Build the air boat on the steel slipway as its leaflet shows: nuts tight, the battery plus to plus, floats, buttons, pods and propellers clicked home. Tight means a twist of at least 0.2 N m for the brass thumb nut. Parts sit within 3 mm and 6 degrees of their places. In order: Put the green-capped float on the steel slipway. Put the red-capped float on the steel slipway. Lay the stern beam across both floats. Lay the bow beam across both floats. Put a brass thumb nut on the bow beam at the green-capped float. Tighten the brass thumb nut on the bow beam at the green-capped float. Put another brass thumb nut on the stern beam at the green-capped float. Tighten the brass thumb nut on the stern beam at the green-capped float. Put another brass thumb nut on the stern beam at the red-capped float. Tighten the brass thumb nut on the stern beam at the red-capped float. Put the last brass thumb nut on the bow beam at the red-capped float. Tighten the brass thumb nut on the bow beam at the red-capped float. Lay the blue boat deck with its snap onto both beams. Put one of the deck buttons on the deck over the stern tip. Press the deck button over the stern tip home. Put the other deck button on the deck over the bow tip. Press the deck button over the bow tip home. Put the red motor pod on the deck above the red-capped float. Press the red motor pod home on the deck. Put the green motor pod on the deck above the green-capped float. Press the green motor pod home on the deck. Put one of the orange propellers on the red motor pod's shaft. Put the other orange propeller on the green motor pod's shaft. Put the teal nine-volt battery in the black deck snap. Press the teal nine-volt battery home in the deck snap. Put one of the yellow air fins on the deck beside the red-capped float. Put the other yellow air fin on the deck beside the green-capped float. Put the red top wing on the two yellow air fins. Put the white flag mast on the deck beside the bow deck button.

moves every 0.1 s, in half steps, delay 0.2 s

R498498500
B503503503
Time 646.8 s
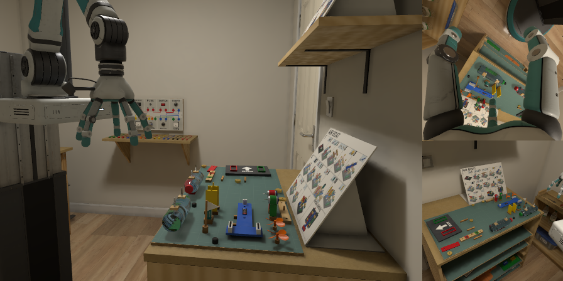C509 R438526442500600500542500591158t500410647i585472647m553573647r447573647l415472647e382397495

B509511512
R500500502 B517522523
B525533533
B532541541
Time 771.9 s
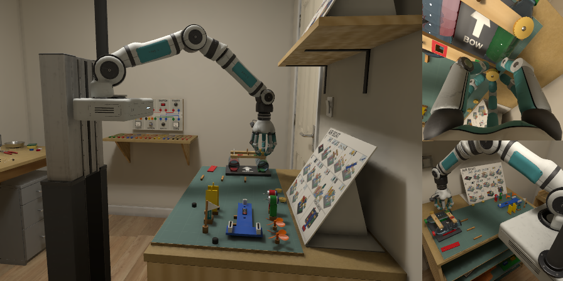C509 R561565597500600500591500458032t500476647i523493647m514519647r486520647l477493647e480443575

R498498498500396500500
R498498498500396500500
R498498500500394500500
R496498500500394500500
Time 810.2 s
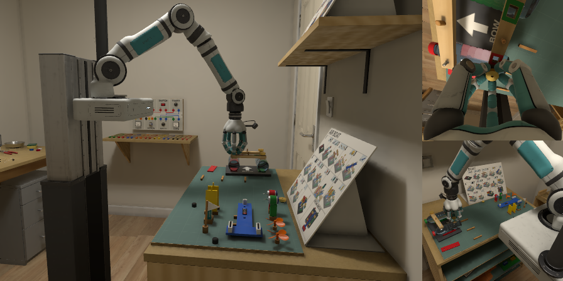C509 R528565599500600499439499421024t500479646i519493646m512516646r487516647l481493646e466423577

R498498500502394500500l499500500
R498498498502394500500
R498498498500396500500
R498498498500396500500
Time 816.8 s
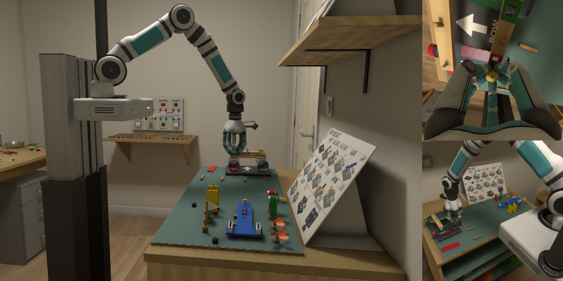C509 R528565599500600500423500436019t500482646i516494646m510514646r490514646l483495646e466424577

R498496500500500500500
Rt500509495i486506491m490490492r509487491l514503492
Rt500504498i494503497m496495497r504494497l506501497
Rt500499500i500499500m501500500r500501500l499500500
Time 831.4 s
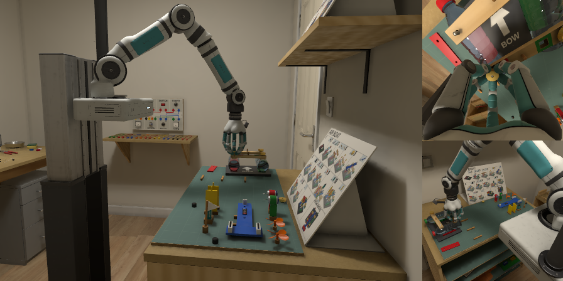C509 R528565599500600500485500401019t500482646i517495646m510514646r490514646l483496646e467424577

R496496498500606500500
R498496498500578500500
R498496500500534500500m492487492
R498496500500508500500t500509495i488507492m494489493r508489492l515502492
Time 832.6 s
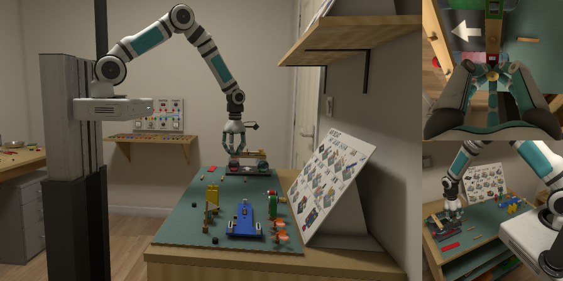C509 R528565599500600500416499446021t500481646i518494646m511515646r490515646l482495646e467424577

R496496498500452500500t500499500m501500500r499500500l500499500
R498498498500414500500t500497500i503499500m502502500r498502500l497499500
R498498498500398500500t500497500r498503500
R498498498500396500500t500498500
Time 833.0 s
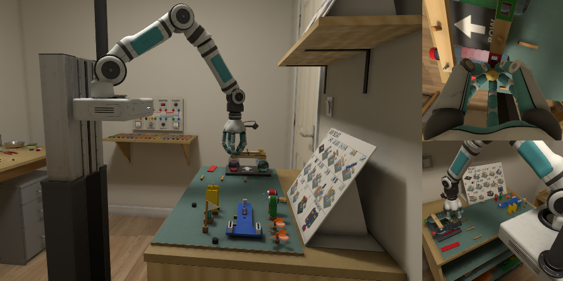C509 R527565599500600499432499427024t500479646i519494646m512516646r489516646l481495646e466423577

R498498500502396500500t500499500i502499500m501502500r498502500l498499500
R496498500502396500500t500499500m501502500
R496498498500396500500m501502500l499499500
R498498498500396500500
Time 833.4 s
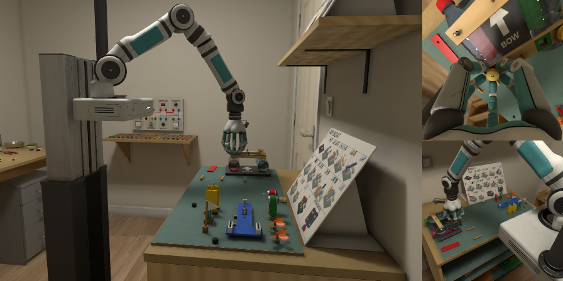C509 R528565599500600500503500400030t500477646i522493646m513518646r487519646l478494646e466424577

R498498498500396500500
R498498498500396500500l500499500
R498498498500396500500
R498498498500396500500
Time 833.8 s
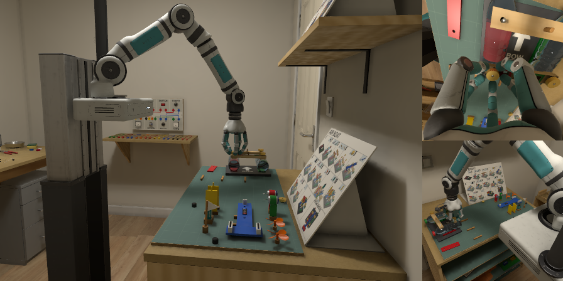C509 R527565599500600500573500432032t500476646i523493646m514520646r486519646l477493646e466424577

R498498498500396500500
R496496498500396500500
R496496498500398500500
R498498498500398500500
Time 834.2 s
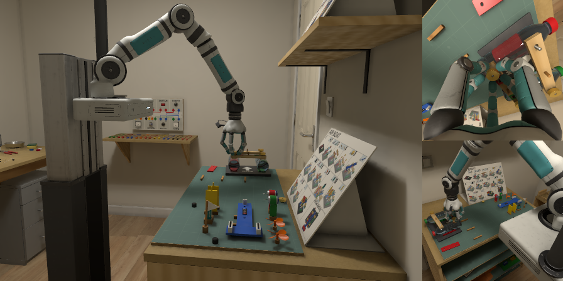C509 R528565599500600500600500503032t500476646i523493646m514520646r486519646l477492646e466424577

R498498500500396500500
R498498500500396500500
R498498498500396500500
R498498498500396500500
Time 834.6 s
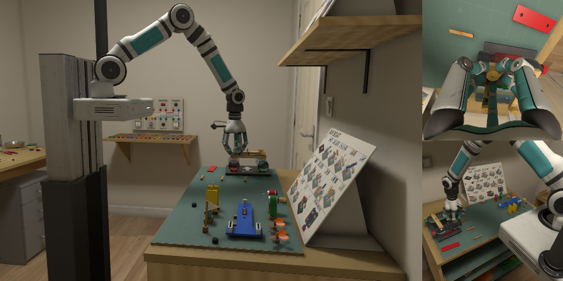C509 R527565599500600500569500573032t500476646i523493646m514520646r486519646l477492646e466423577

R498498498500396500500
R496498498500396500500
R496498498500396500500
R498498500500396500500
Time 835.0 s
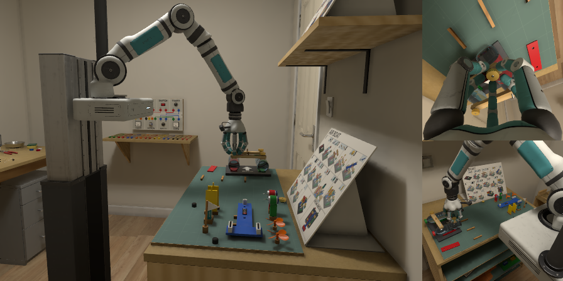C509 R528565599500600500497500600032t500476646i523493646m514520646r486519646l477492646e466423577

R498498500500396500500
R498498498500396500500
R498496498500396500500
R498496498500406500500
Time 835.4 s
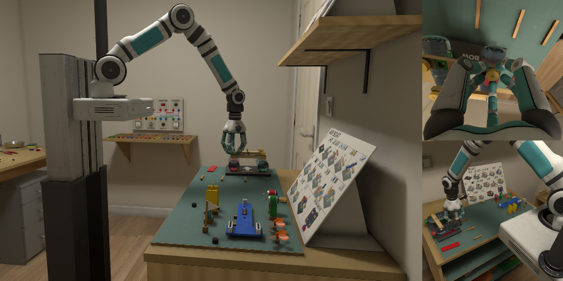C509 R527565599500600500427500569032t500476646i523493646m514520646r486519646l477492646e467424577

R498498498500444500500
hold
R496498498500498498500
hold
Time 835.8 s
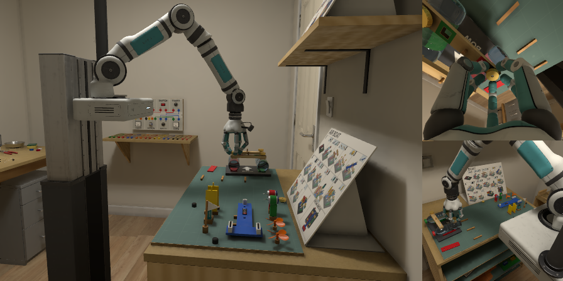C509 R528565599499600500402500521032t500476646i523493646m514520646r486519646l477492646e467424577

R498498500500500500500
hold
R498498498
Rt500501500i499500500m499498500r501499500l501501500
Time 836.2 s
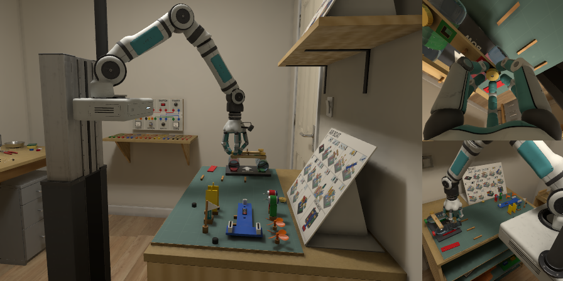C509 R528565599500600499402500521032t500476646i523493646m514520646r486519646l477492646e466423577

Rt500504500i496501500m497496500r502497500l504501500
hold
Rt500504500i496501500m497496500r502497500l504501500
R498498498500510500500t500504500i496501500m497496500r502497500l504502500
R498498498500546500500t500504500i496501500r502497500l504502500
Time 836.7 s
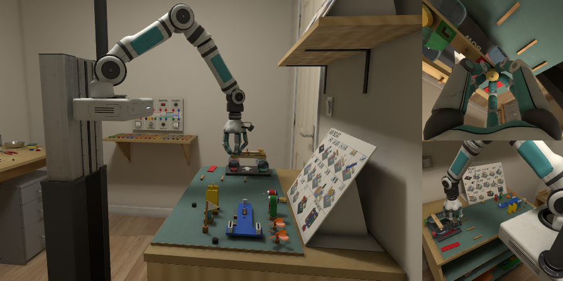C509 R527565599500600499402500521025t500480646i520494646m512516647r488517646l480493646e466424577

R496498498500580500500t500501500i499500500m499498499r501499500l501500500
R496498500500596498500t500505497i493503496m494493495r505493496l508501496
R498498500500598498500t500510494i487505492m490487490r508487491l515503491
R498498498500598500500t500512493i484506490m488486489r510485489l518505489
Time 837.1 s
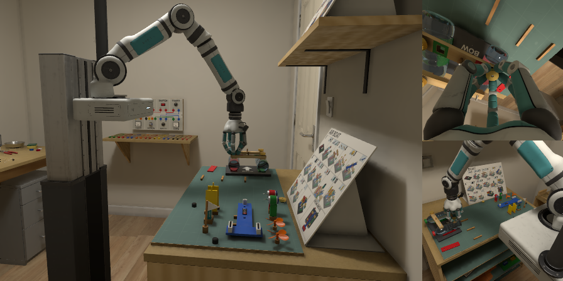C509 R527565599500600499419500558022t500481647i517494647m511515647r489516647l481495647e466424577

R498498498500598500500i485506491
R498496498500598500500r509487491l517504490
R498496498500600500500i486506491l517503490
R498496498500600498500m487488490
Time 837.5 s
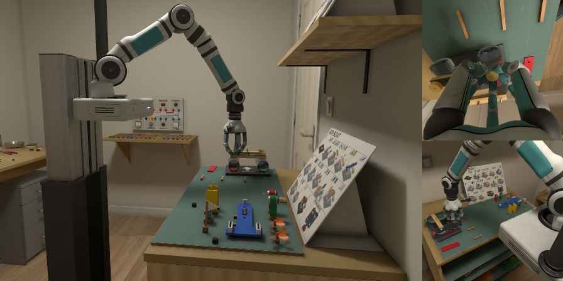C509 R527565599500600499480501598019t500482646i516494645m511513646r490515646l483495646e466424577

R498496498500598498500
R498496498500598500500
R498496498500598500500
R498496498500598500500
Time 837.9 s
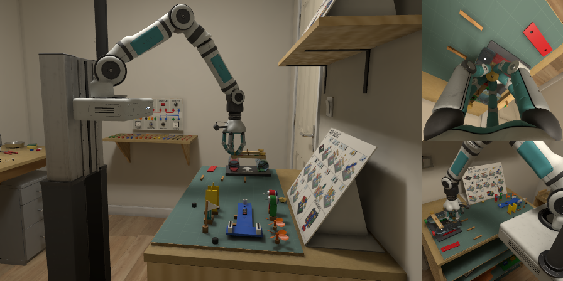C509 R527565599500600499551500586019t500482646i516494645m511513646r490515646l483495646e466424577

R498496496500598498500
R498496496500600498500l518502490
R496496498500600500500
R496496498500598500500
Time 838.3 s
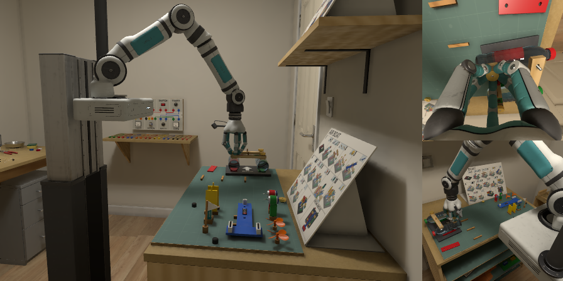C509 R528565599500600499596500528019t500482646i516494645m511513646r490515646l483495646e466424577

R496496496500594500500
R496496498500580498500i486507492m485489490r507486491l518501490
R496496498500564498500
R496496498500556500500i487509491m484490490l518500490
